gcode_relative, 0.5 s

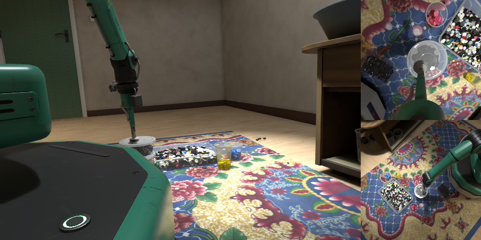R 547 222 160, 9 5 -99, 99 -11 8, 0. Camera -2 -359 350, 81 57 -15, 57 -82 -7

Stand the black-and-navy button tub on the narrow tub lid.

G91 G1 X-0.4 Y0.1 Z-2.0 A-0.2 B0.1 C0.0 S40.0
